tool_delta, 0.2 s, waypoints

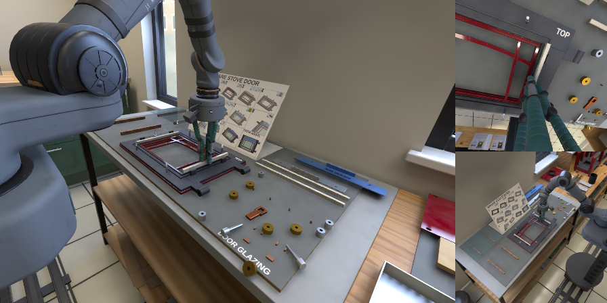R -47 330 638, 1 100 0, 96 -1 27, 14. Base. Camera 385, 3 43 90, 100 -7 0

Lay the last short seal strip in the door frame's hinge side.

R500499506499500500486 B500500500
